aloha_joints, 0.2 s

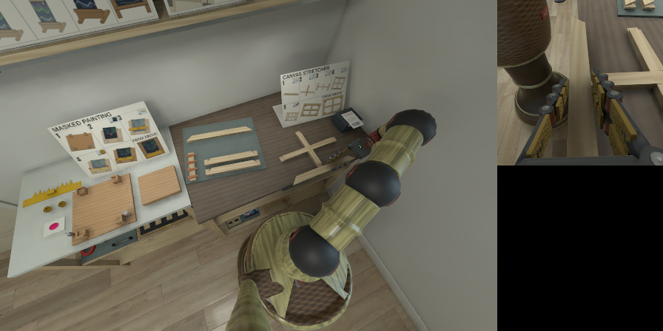R joints 56 59 18 64 21 94 15, 393 -362 51, -14 84 -53, 99 17 0, 35. Torso joints 261. Base. Camera 40 169 914, 46 -10 -88, -22 -98 0
[0.976, 1.034, 0.310, 1.116, 0.359, 1.645, 0.266, 0.27, 0.261, 0.000, 0.000, 0.000]

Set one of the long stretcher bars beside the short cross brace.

[0.979, 1.029, 0.315, 1.121, 0.355, 1.630, 0.258, 0.18, 0.261, 0.000, 0.000, 0.000]
